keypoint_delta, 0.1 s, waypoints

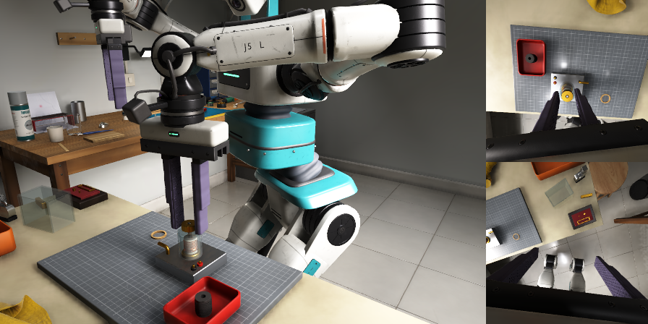R -287 115 820, 0 100 0, -42 0 91, 128. L -89 272 522, 0 100 0, -91 0 42, 34. Base. Camera 364, 0 31 95, 100 1 0

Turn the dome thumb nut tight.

R500500500 L500499500497501461502501539 B500500500
